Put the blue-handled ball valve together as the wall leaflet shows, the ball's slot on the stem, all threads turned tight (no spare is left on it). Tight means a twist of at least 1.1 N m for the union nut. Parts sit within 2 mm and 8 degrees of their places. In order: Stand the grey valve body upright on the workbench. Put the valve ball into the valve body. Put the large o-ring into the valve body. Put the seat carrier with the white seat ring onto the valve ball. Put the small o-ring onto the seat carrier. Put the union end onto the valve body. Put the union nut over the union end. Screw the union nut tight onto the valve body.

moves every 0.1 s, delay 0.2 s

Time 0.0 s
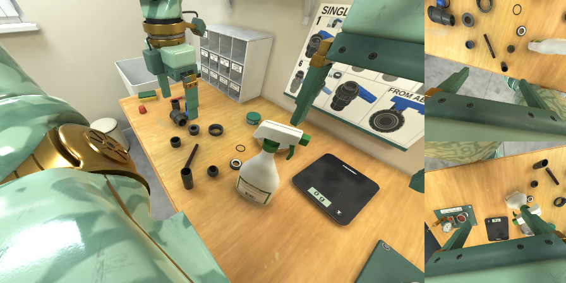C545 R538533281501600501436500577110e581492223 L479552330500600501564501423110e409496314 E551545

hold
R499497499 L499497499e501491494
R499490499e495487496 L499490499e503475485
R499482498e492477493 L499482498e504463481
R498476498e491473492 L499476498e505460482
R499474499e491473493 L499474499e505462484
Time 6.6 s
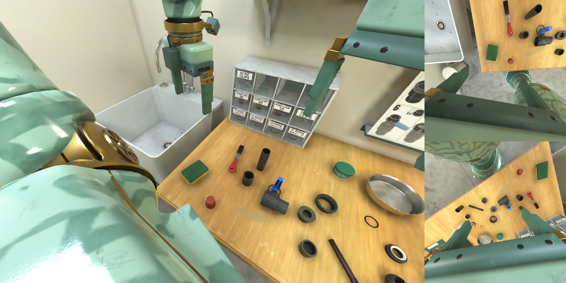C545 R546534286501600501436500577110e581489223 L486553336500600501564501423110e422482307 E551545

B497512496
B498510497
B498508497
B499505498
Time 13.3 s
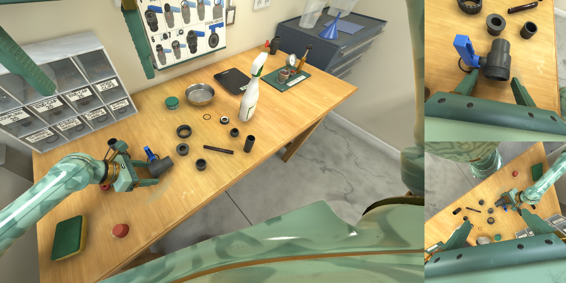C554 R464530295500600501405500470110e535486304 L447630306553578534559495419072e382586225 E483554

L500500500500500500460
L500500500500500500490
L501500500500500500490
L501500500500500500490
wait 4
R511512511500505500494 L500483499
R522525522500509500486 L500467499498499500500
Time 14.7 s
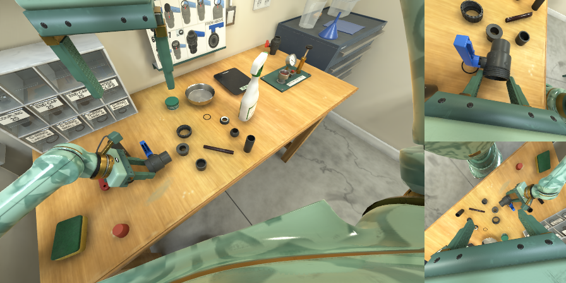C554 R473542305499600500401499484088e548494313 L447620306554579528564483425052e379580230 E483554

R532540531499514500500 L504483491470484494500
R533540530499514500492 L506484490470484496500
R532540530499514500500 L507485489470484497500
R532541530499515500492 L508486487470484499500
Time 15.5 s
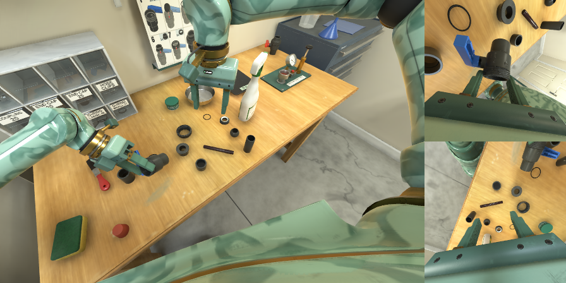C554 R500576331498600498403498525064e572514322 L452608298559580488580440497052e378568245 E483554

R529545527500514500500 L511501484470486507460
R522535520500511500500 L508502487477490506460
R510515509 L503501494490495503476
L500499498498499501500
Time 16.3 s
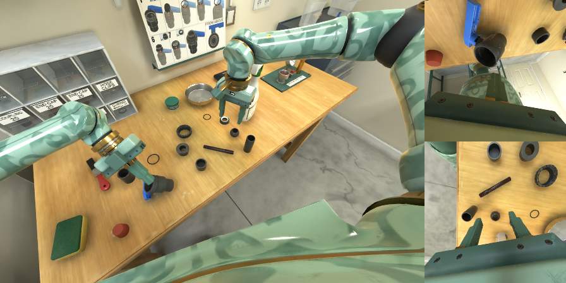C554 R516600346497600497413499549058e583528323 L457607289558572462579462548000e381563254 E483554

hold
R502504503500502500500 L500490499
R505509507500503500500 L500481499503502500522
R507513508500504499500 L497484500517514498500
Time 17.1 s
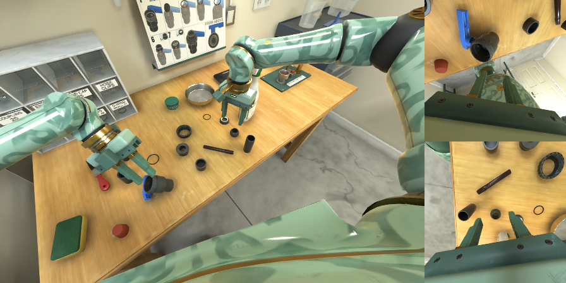C554 R519606350497600497416500555058e584532323 L455601290552581471585449510044e378561251 E483554

R508517508500505499500 L491510502534540502505
R508516507501505499500 L493511502532542505500
R507516506501505500500 L495511502530541508500e504516494
R505514504501505500500 L497509502525536508500e505515495
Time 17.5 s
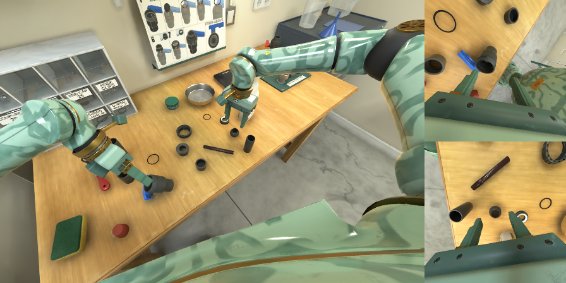C554 R522614354498600497421500561058e584536323 L450605291539592490568464436072e378566246 E483554

R504512502 L499506502518528507500
R502506501500501500500 L500503501509515505500
R501502500500501500500 L500501500503505502500
hold
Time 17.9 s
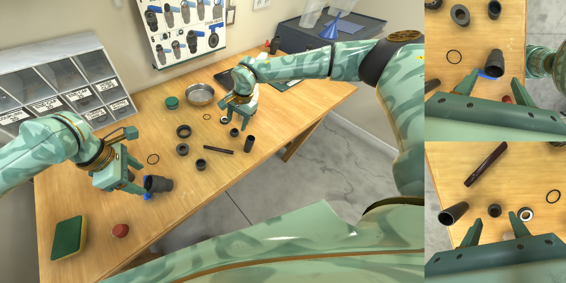C554 R524620355498600498424500565058e584539323 L449608292527596505530497405072e379571245 E483554

hold
hold
hold
R499509498 L503509500499497500500
R499519497 L505518500497496500500
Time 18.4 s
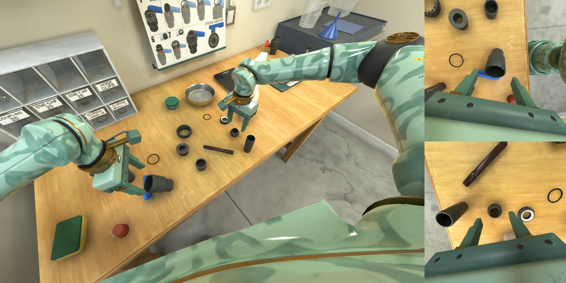C554 R524620355498600498425500566058e584539323 L449608292527596506528498404072e379571245 E483554

R499524498 L506523500498497500500
R499524499 L506523501
R499517499 L505517500
R500509499 L503509500
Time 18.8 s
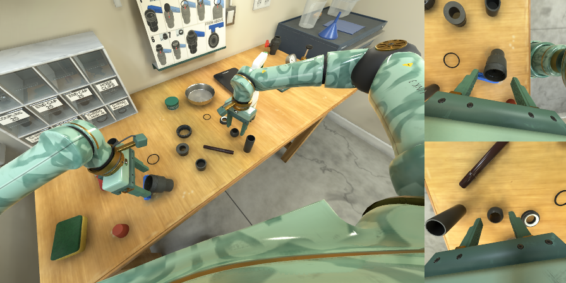C554 R524628355498600498425500566058e582544323 L452616292526596504532495405072e382576244 E483554

hold
hold
R500499500 L500500499
R500500500500500500476 L500500499500500500460
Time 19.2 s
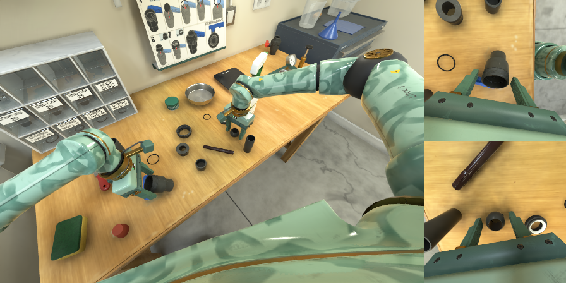C554 R524632354498600498425500566058e581546323 L453620292526596505532496405072e383578244 E483554

L500500499500500500460
L500499500500500500460
L500500500500500500490
L500500500500500500490
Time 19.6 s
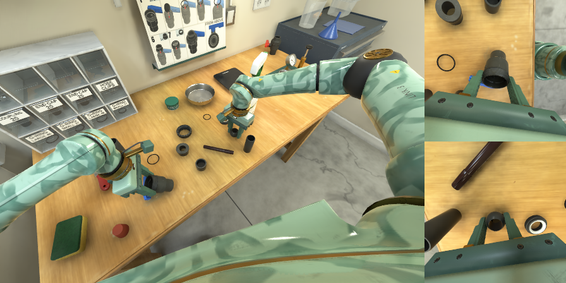C554 R524632354498600498425500566037e581546323 L453620292526596505532496405053e383578244 E483554

L500500499500500500490
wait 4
R500498499
hold
hold
R500500500
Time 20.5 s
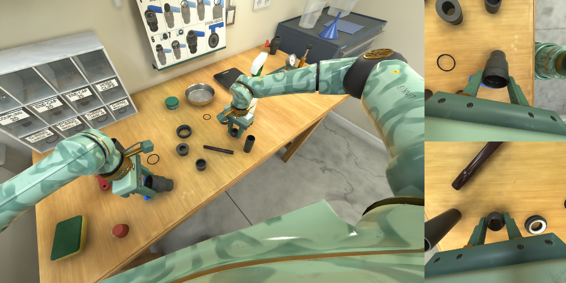C554 R524632354498600498425500566038e581546323 L453620292526596505532496405053e383578244 E483554

hold
R500497500 L500497500
R500482499 L500483500
R498465498500500502500 L502469499499499502500
R488452493497500510500 L506473494490493513500
R476446484493500519500 L509485490482485525500
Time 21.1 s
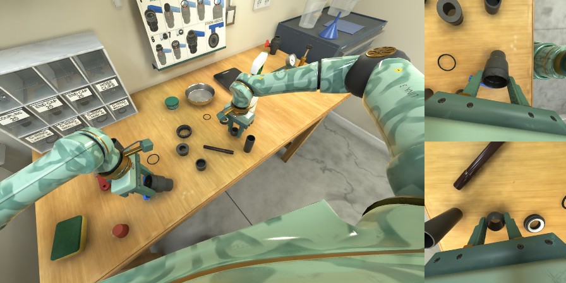C554 R524629354498600498425500566038e582544323 L453617292526596505532496405053e383576245 E483554

R466450474492500524500 L509498490481482532500
R461457465492501525500 L507508490483482534500e548461558
R465467463493501521500 L502511493487484531500e547471544
R474476468494500517500 L499509496492488524500e538480529
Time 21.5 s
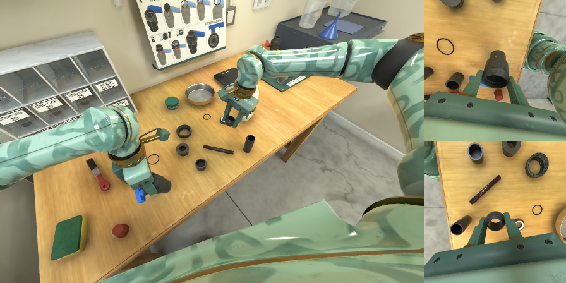C555 R512606346470595490427484567038e592539319 L455612288491598482555490417053e396556273 E483554

R486488480496500510500 L498505498496494513500
R495496493
hold
hold
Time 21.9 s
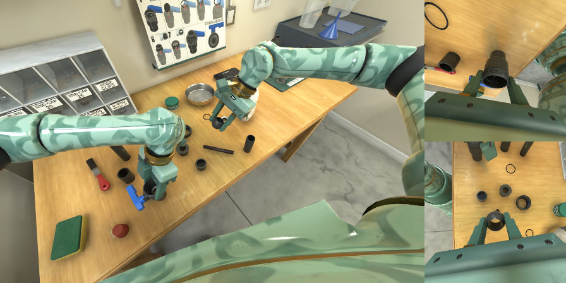C554 R503597335452586484432475568038e596541317 L455615286467589469568500427053e406551281 E483554

hold
L501499500500500501500
hold
L500501500
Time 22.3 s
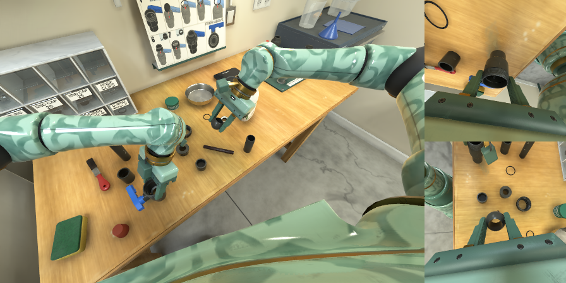C554 R503597335452586484432475569038e596541317 L455615287467589469568500427053e407550281 E483554

L500503499
L500504499
L500505499
L500505499
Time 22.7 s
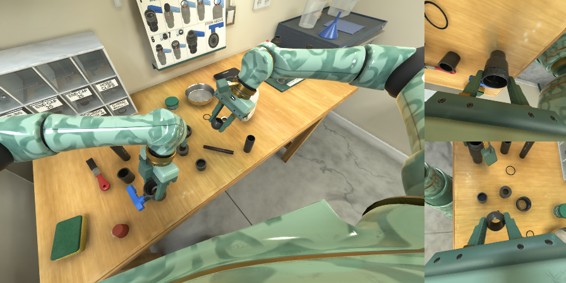C554 R503597335452586484432475569038e596541317 L455616287466589469568500427053e407551281 E483554

L500505500
L500505500
L501505499
L501504499
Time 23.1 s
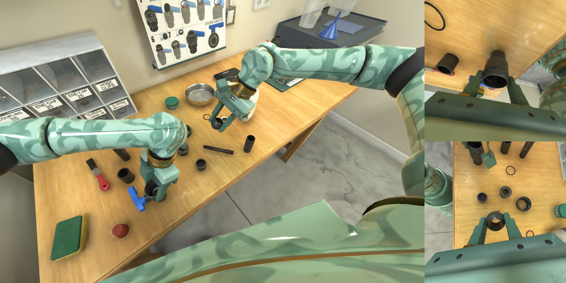C554 R503597335452586484432475569038e596541317 L455619287466589469568500427053e407553281 E483554

L500499500
hold
hold
hold
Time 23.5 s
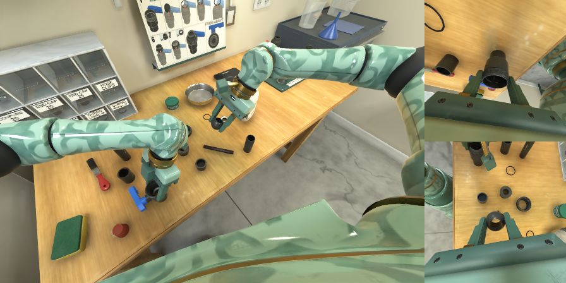C554 R503597335452586484432475569038e596541317 L455619287466589469568500426053e408553281 E483554

hold
hold
L500500499500500500523
hold
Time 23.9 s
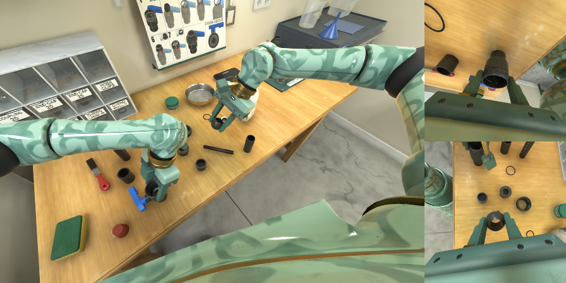C554 R503597335452586484432475569038e596541317 L455619287466589469568500427053e407553281 E483554

hold
hold
R497498499497500500500 L500493500
R490493497489499500500 L500477500
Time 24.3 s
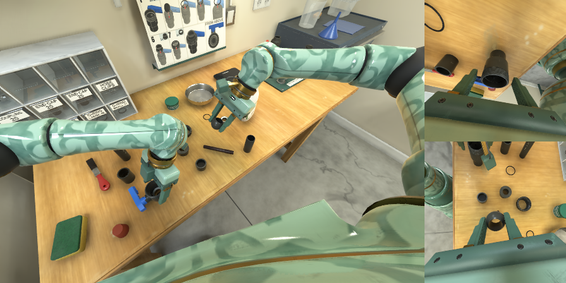C554 R503597335452586484432475569038e596541317 L455619287466589469568500427076e407553281 E483554

R483488495481498500500 L503463502501504494491
R478484492475497500500 L510454507501514480500e479488490
R476482489472496500500 L515450513503523469488e472503483
R477480486472496499500 L517449518506527466500e476511483
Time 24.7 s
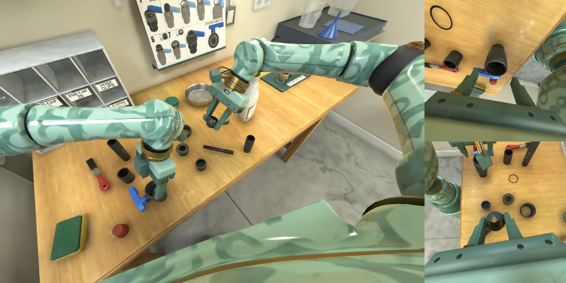C554 R497594334453581466430490571038e590542320 L456607288471592472564496423067e405546281 E483554

R479480484473496497500 L519449522510528466491e484516486
R481480482473495496500 L519449526514529467500e491521489
R482481481473494496500 L518451530517528469500e500526494
R483480479473493495500 L516454536521527470500
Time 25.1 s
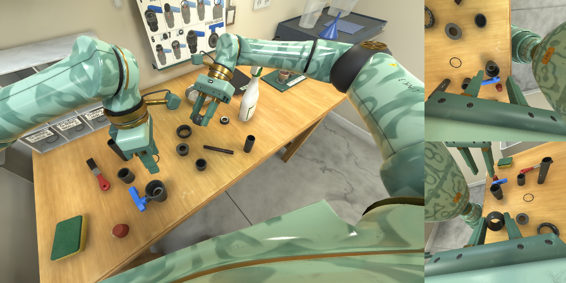C554 R488585327458561432427521565038e574544325 L465585296512598486521484404049e396549275 E483554

R487482479475493495500 L516464537523525473500
R491485481479494495500 L516481533521520478500
R494489486485495497500 L514495525516513485497
R498494493493498499500 L508501513508505493500
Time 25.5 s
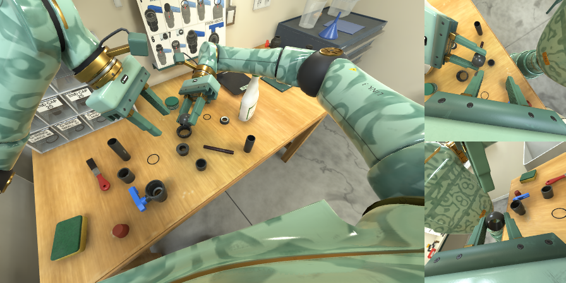C554 R481577318471530409424551541038e556548327 L473567313552585504478518404049e402565274 E483554

R500499497 L502501503503501498500
hold
hold
L500500500
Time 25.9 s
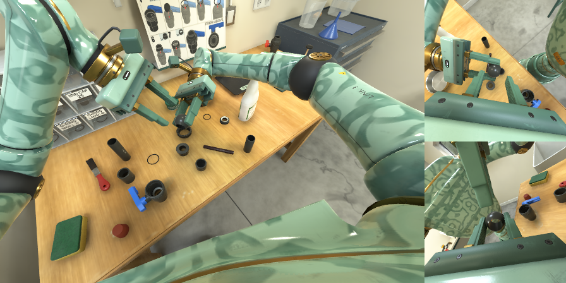C554 R480575316473524407424554536038e554549326 L475567316557581508475527407046e405570273 E483554

hold
R500499500
hold
hold
L504506502500499499500
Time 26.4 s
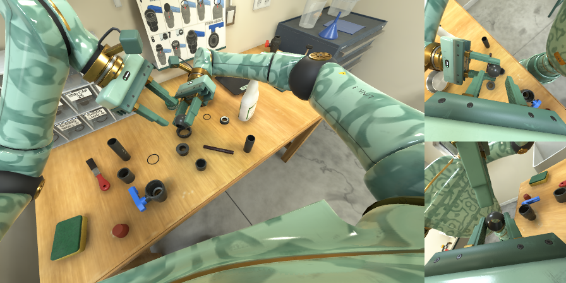C554 R480575316473524407424554537038e554549326 L475567316557581508475527407046e405570273 E483554

L509512503500499498500e513516498
L511514502
L510513501
L507510501
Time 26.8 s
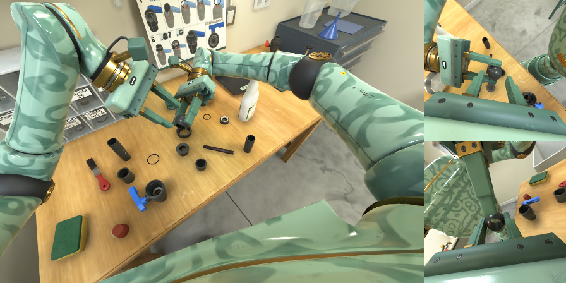C554 R480575316473524407424554537038e554549326 L477571317559580508476527407046e408574273 E483554

L505505500
L502502500
hold
hold
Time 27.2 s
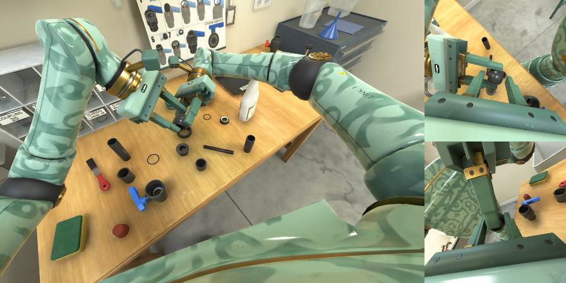C554 R480575316473524407424554537038e553549326 L480574318559580508476527407046e412578272 E483554

L500499499500500500479
hold
hold
hold
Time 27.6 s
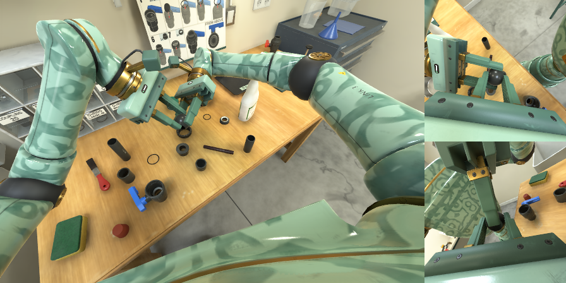C554 R480575316473524407424554536038e554549326 L480574318559580508476527407030e412578272 E483554

L500499499500500500495
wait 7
R500500500500500500518
hold
hold
hold
hold
hold
L500499499
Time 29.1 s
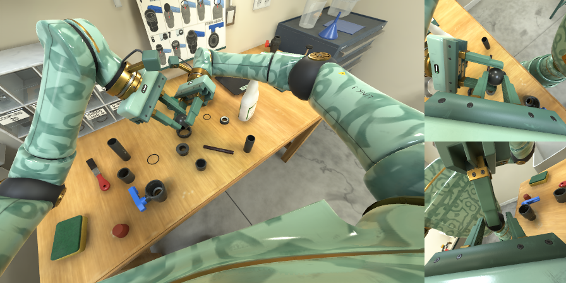C554 R480576316473524407424554536056e553549326 L480574318559580508476527407030e411578272 E483554

hold
R504497510 L497495499
R510493529500499500500 L492488498
R510493533507499498500 L480490489495493505500
R506498519519500495500 L466501472485479513500e457471490
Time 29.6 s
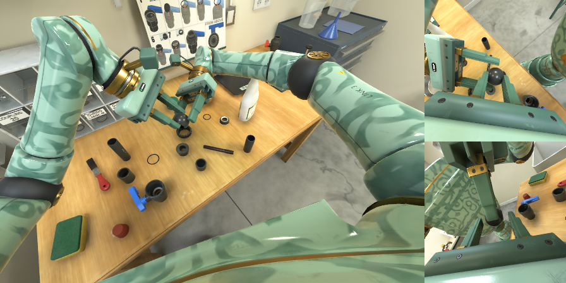C554 R481575320473524407424554536056e553549327 L479573317559580508476527407030e411577273 E483554

R504503506527500493500 L461517459480469518500e452469482
R505505503529499492500 L467534455480465520500e460474479
R505506505530499492500 L474546457482463521500e472481483
R505507506530499492500 L479554461485462522500e484488490
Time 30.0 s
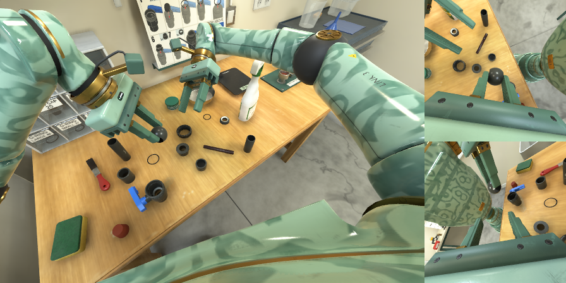C554 R484575328476552418428547551056e552540327 L465576305539592508507505400030e395566268 E483554

R505505506527499493500 L485552469489465520500e495493498
R505503504522499495500 L491544479493471517500e503497504
R503502502514500497500 L495530488497480512500e506500506
R501501501506500498500 L498513495
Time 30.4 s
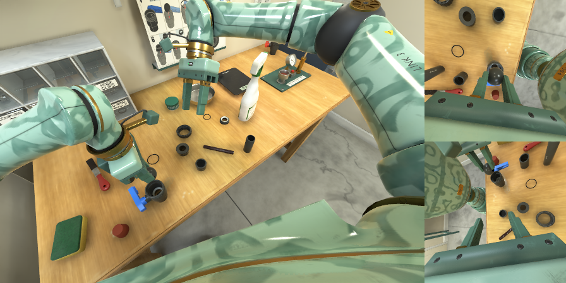C554 R486577330485583447431530566056e558529327 L457599290508600501557497418030e388561263 E483554

L500502499500498501500
L500499500
hold
hold
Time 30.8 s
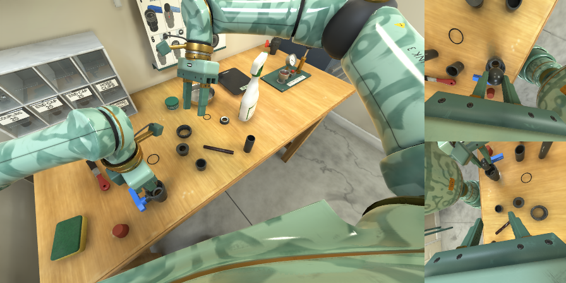C554 R487578331487588454431525568056e560526326 L456604288500600500568500426030e389561265 E483554

hold
hold
L500500500
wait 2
L501505499498500502500
L501510499497500503500
L501510500
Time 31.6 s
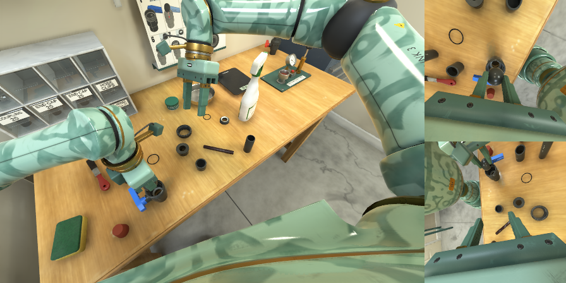C554 R487578331487588454431525568056e560526327 L456604288500600500568500426030e390562265 E483554

L501508500
L500510499
L500513499
L500513500500499500500
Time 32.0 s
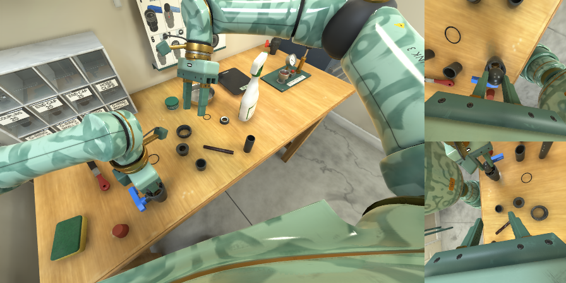C554 R487578331487588454431526568056e560526326 L457608288497600497568500426030e391563265 E483554

L500511500
L500506499
hold
hold
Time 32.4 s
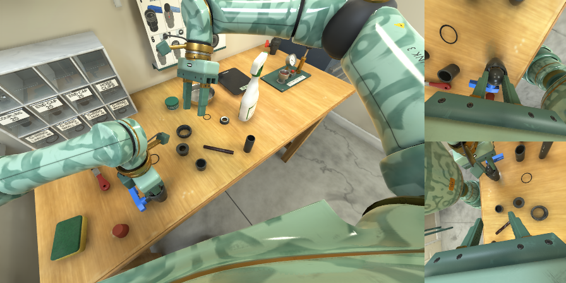C554 R487578331487588454431525568056e560526326 L457614288498600497568500427030e391568264 E483554

hold
hold
L500500500500500500510
L501500500500500500508
hold
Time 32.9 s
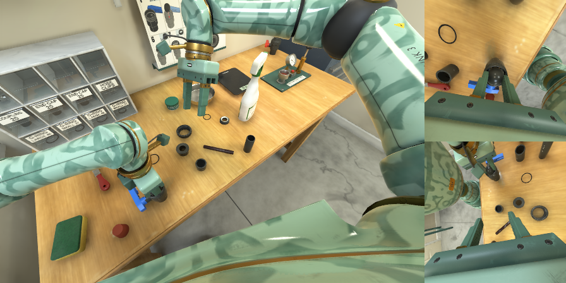C554 R487578331487588454431526568056e560526326 L457615288498600497568500427033e391568263 E483554

hold
R505506507503500499500 L500490499
R513516519507499498500 L500474499e498481508
R520526530511498497503 L498464508500491500491e498471512
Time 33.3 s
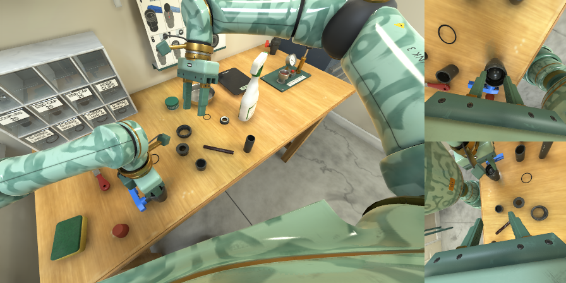C554 R487579332488589456431525568056e560526327 L457613288498600498568500427038e391567264 E483554

R524532537513497496500 L495464523501473501500e498464513
R525534541514497496500 L490476536501460501491e499471509
R525535541515497496500 L486496545501457500500
R525537540515496495500 L483514547501457499491
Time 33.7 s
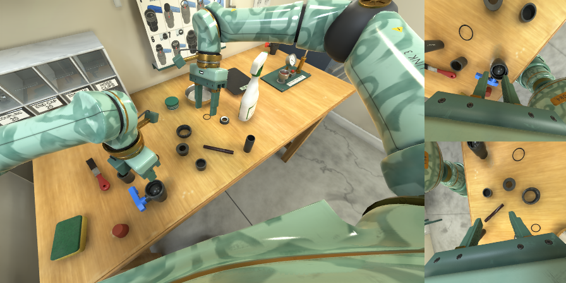C554 R496590345493595469430517569059e561528327 L455600295497600498585501448020e390556268 E483554

R525537539515496495500 L481527544501456500500
R524539537515497495500 L482536537501456500500e506520499
R523541536515497495500 L484543530502457500500e507526497
R518539529514497495500 L487544521502461500500
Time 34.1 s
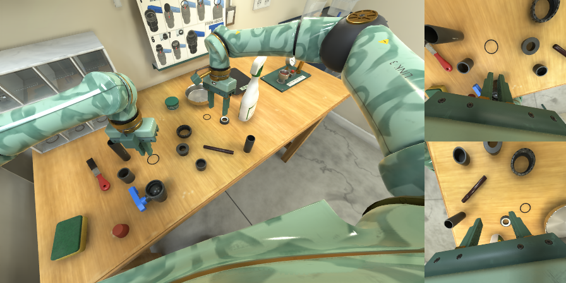C554 R507606362501599490427508568059e563533327 L447608314499600497599501511011e392555270 E483554

R512535520512498496500 L492540512502468500500
R507524511508499498500 L496528504502478500503
R503511504504499499500 L499513500501490500500
L500503499501498500497
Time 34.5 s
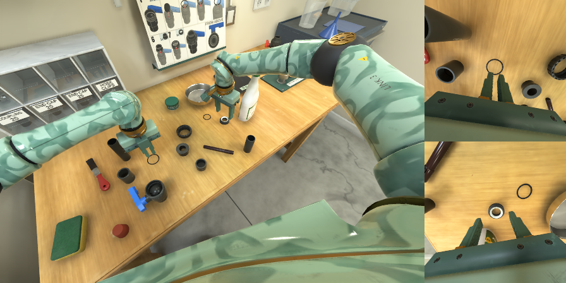C554 R514622374508599508425501566059e562541327 L443625322500600499580501561011e395564269 E483554

hold
hold
hold
hold
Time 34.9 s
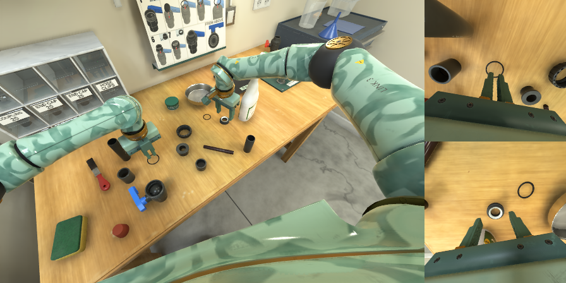C554 R514624374508599510424500565059e562542327 L443627322500600500577500564010e395566268 E483554

hold
R500508500 L498508501
R500516501500501500500 L496516502
R501518501 L497517501
R501515501 L499513500
R501510500 L500508499
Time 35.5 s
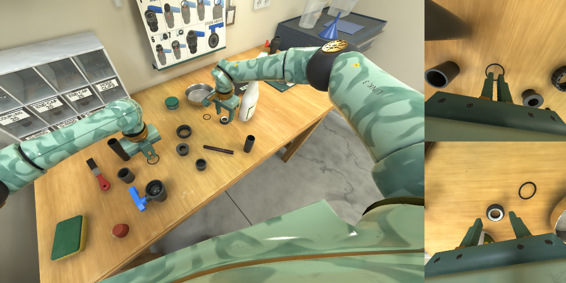C554 R514627375508599510425500566059e561545327 L442630323500600500577500564010e396568268 E483554

R501505500 L500504499
R500502500 L500503499
L500502500
hold
